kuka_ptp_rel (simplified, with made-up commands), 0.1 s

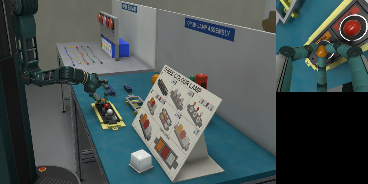R joints 17 -8 115 62 -75 116, 426 63 50, 32 38 -87, -57 -66 -49, 16, tips 0 -17 150, 14 8 150, -14 8 150. Torso joints 680. Base. Camera 975 -1212 608, -26 90 -35, 96 28 1

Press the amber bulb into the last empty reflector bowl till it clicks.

PTP_REL {A1 0.16, A2 -0.01, A3 1.93, A4 -0.29, A5 -1.00, A6 1.56}
GRIP(21.6)
